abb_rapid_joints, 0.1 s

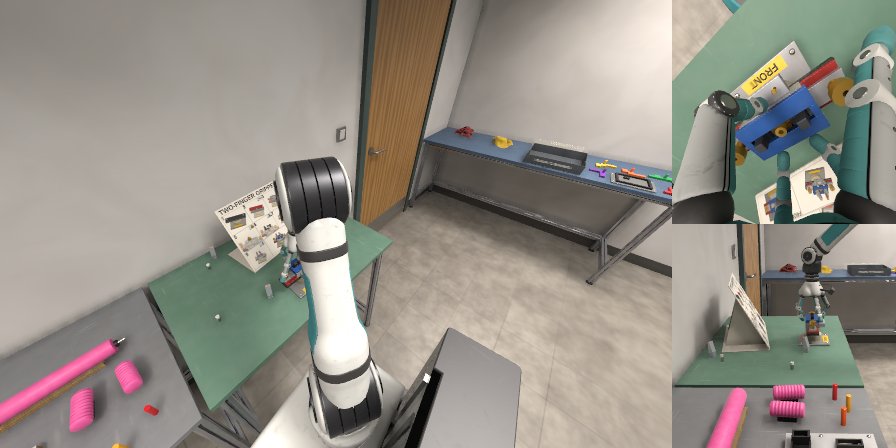R joints 35 20 111 0 48 -29, 463 -279 109, 1 0 -100, 99 -11 1, 70, tips 0 -43 147, 110 -36 132, 25 35 146, -26 34 147, -111 -36 131. Torso joints 673. Base. Camera -7 116 771, 47 -62 -63, -80 -60 0
MoveAbsJ [35.0,19.9,111.3,0.4,48.2,-29.0], vmax, fine, tool0;
g_MoveTo 69.7;
Set_thumb [0.0,-43.2,146.6];
Set_index [110.0,-35.7,131.8];
Set_middle [25.0,34.5,146.5];
Set_ring [-25.7,34.1,146.6];
Set_little [-110.7,-35.6,131.4];
Set_torso [672.5];
Set_base [0.0,0.0,0.0];

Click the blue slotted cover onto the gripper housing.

MoveAbsJ [34.8,19.4,110.5,0.0,50.2,-28.5], vmax, fine, tool0;
Set_thumb [0.0,-43.3,146.5];
Set_index [114.0,-36.7,127.8];
Set_middle [25.1,34.1,146.4];
Set_ring [-26.3,34.0,146.5];
Set_little [-112.5,-36.2,129.5];
